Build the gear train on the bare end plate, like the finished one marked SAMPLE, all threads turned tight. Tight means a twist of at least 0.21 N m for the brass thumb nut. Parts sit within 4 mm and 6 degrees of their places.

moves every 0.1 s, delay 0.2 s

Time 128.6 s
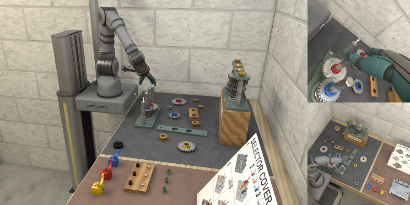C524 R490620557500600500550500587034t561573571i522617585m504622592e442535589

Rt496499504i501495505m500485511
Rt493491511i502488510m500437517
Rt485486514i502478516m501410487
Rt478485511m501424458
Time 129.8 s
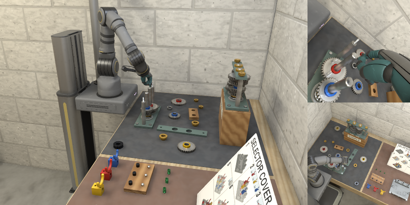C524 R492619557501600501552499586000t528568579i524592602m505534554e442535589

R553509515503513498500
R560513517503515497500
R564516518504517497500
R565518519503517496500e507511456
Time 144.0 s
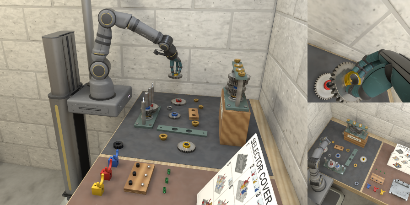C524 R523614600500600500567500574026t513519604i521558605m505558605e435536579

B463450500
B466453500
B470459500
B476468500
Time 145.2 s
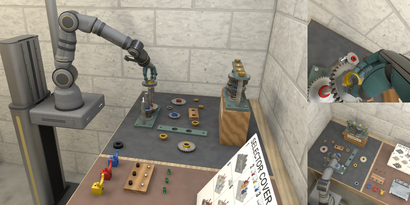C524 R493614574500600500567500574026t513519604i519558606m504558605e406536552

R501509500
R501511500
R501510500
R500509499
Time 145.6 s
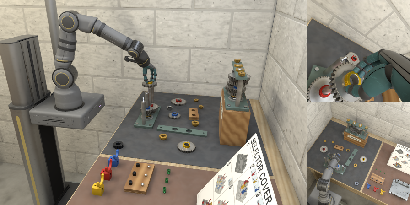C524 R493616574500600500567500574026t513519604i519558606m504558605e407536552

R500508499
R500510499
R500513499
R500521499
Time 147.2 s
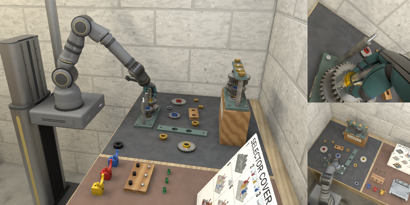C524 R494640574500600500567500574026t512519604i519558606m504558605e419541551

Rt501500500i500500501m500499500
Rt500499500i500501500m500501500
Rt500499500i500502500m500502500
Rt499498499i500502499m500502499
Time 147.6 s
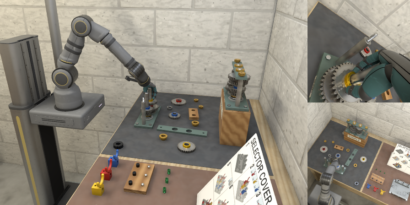C524 R494640574500600500567500574029t512517605i519559606m504558606e420541551

Rt500494500i500507500m500508500
Rt500494500i500507500m501507500
hold
Rt501498500
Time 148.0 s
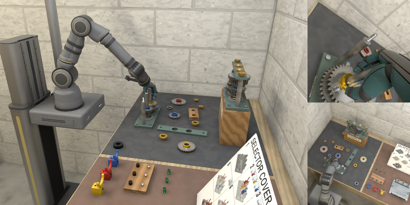C524 R494640574500600500567500574036t512515604i519563606m504563605e419541551

Ri501501499
R500494499
R500484499
R500469499500499500500
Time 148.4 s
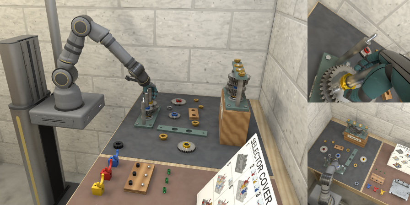C524 R494639574500600500567500574042t513512604i520566605m505566605e419541551

R501454500500496500500
R505449498500493500500t500501500i500499500m500499500
R512454495500490500500
R522470491500487500500
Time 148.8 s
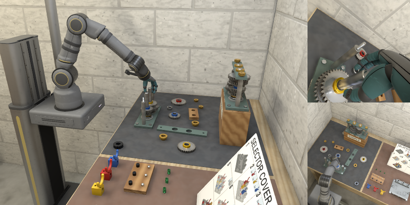C524 R494627574501600500564500577042t513512604i520567605m505566605e413538552

R532491488500485501500
R540512490500483501500
R545529495500482500500
R545539505500481500500
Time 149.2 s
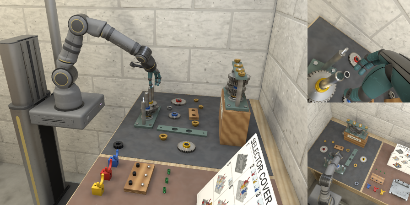C524 R505622571500600500549501587041t513513604i520566605m505565605e421542551

R542543517501480499500
R537543527501480499500
R532541535501480499500
R526537536500482500500
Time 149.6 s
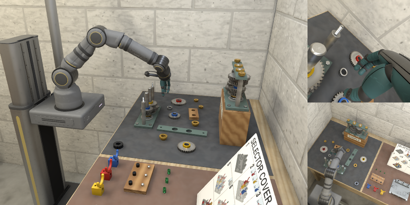C524 R518636576500600500527500596041t513513604i520566605m505565605e440557550

R520530532500485499500
R513520523500489499500
R507510512
hold
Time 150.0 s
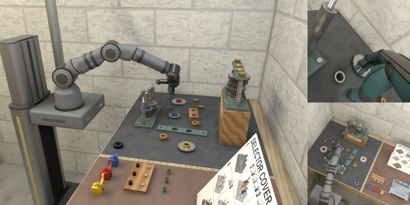C524 R525645586500600500511500599041t513513604i520566605m505565605e451573554

hold
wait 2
R496510502
R493521504
R491530506
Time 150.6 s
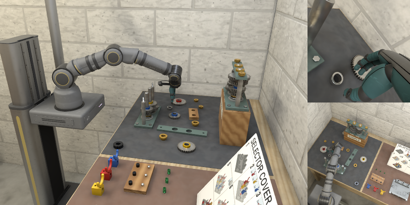C524 R525646587500600500510500600041t513513604i520566605m505565605e452575554

R492531506
R494527504e503508504
R496521502
R497513501
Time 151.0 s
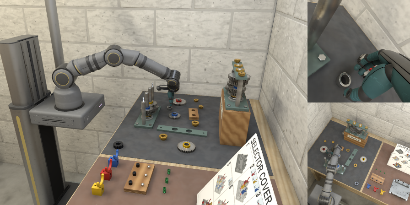C524 R523655589500600500510500599041t513513604i520566605m505565605e452577555

hold
hold
Rt500503500i500498500m500497500
Rt500505500i500495500m500495500
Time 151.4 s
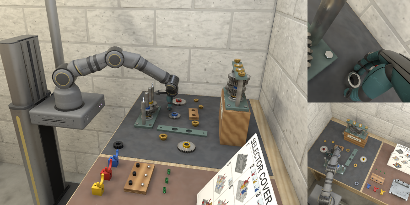C524 R522660589500600500510500599041t513513604i520566605m505565605e453578556

Rm500495500
Rt500504500i500496500m500495500
Rt500504500i500496500m500495500
Ri500496500m500495500
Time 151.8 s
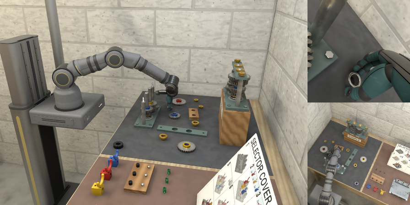C524 R522660589500600500510500600031t513517604i520561605m505560605e453578556

Rt500504500m500495500
Rt500499500i500496500m500500499
Rm500501499
Ri500499501
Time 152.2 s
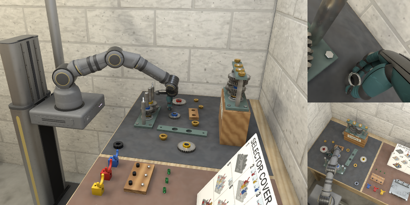C524 R522660589500600500510500600026t513518605i520557605m505557606e453578556

Rt501512498i499498500m500494499
Rt502520495i499494498m500490497
Rt501514497i499495498m500493498
Rt500514497i499493498m500492498
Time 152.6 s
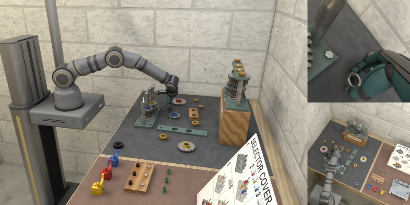C524 R522660589500600500510500600025t513519604i520557606m505556605e453578556

Rt500516496i499492498m500491497
Rt501518495m499490496
Ri499492497
Rt501519494
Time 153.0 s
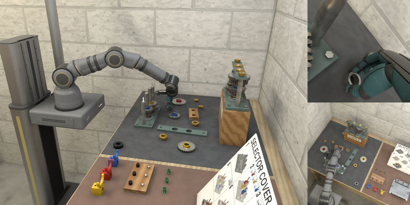C524 R522660589500600500510500600024t513520604i520556605m505556605e453578556

Rt501520494i499491497
R500494499m500490497
R500484499501501500500t501521494m500489496
R498469497501502500500
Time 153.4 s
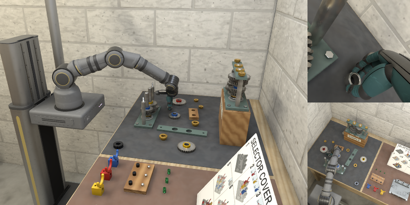C524 R522660589500600500510500600023t513520604i520556605m504556605e453578556

R495455494500504500500t501522493
R490445489500505500500i498490497
R484441483500505501500t502524492m500488495
R478443476500505501500t502525491i498489497m500487494
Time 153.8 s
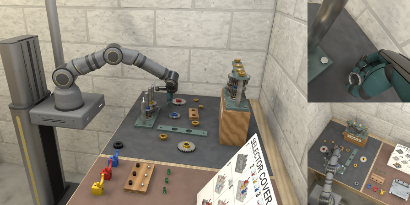C524 R521650589500600500513500599023t513521604i521556605m504556605e449569555

R472447471500505501500
R468453467500506500500
R464458463500506500500
R461463460500506500500
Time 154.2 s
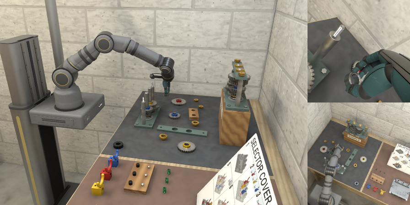C524 R514631581500600500519500598023t513521604i520556605m504556605e438554551

R459467458500505501500
R459473458500505501500
R461480459500505501500
R467491465500504501500
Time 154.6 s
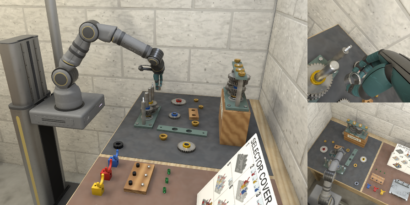C524 R501619568501600500525500597023t513521604i520556605m504556605e423543548

R476504474500503501500
R486510485500502501500
hold
R498504497
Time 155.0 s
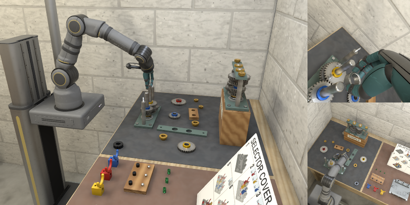C524 R490617557500600500530500595023t513521604i520556605m504556605e415539547

hold
hold
hold
R500502499500500498500
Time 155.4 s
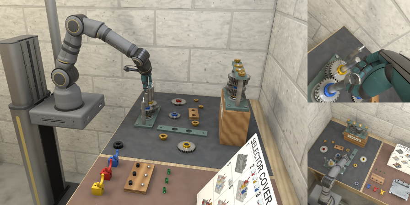C524 R490618557500600500531500595023t513521604i520556605m504556605e415539547

R500504498500500497500
R500506498
R500508499
R500509500500500499500
R500512500
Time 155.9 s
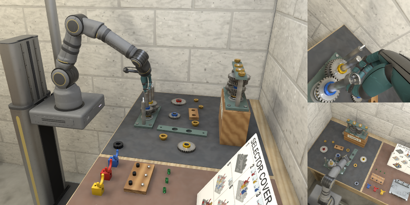C524 R490621556502600500531499595023t513521604i520556605m504556605e415539546

R500520499
R500528499
R500535499t501524492m500486494e517508500
R500537499
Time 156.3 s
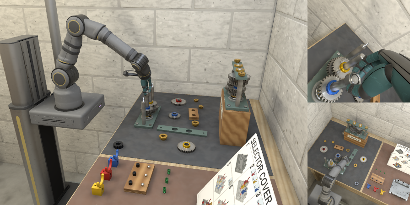C524 R490626556503600500530499595022t513521604i520556605m504556605e418540546

R500534499
R500528499
R500517499
hold
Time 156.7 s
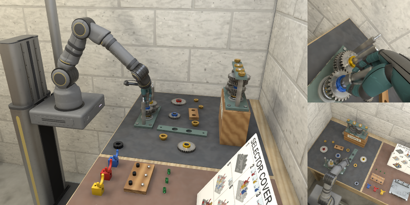C524 R490638557503600500530499595023t513521604i520556605m504556605e423543545

R500502499
hold
hold
hold
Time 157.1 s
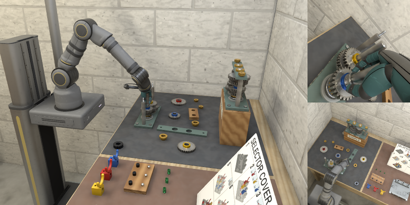C524 R490640557503600500530499595023t513521604i520556605m504556605e424544545

Rt500516495i499492498m500490496
Rt500504499i500498499m500498499
Rt500499500i500501500m500501500
Rt500499500i500502500m500501500
Rt500498500i500502500m500501500
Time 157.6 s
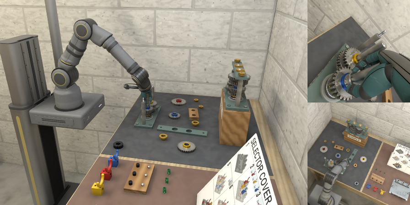C524 R490640557503600500530499595025t512520604i521557605m504557605e424544545

Rt500498500i500502500m500502500
Rt500493500i500506500m500506500
Rt500495500i500506500m501507500
Ri499504500m501505500
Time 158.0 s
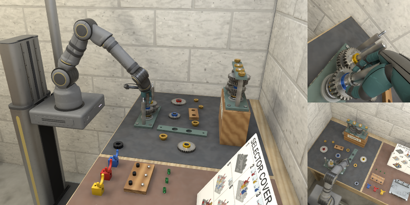C524 R490640557503600500530499595031t512517604i521560605m504560605e424544545

hold
R500497499
R500487499
R500474499
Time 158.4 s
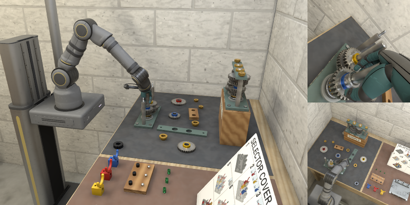C524 R490639556503600500531499595039t512514604i520565605m505565605e424544545

R500457499500501500500
R498448498t500496500i500504500m500504500
R494447494500502501500t500493500i500507500m500507500
R487457487501503501500
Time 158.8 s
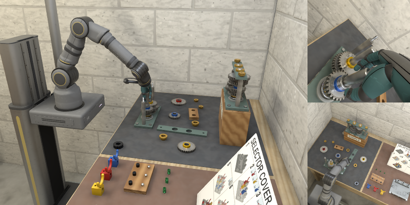C524 R490628556503600500531499595040t512513604i520565605m505566605e418541546

R477476477501504501500
R468494468500504501500i500502500
R461509461500504501500
R458518458500504501500
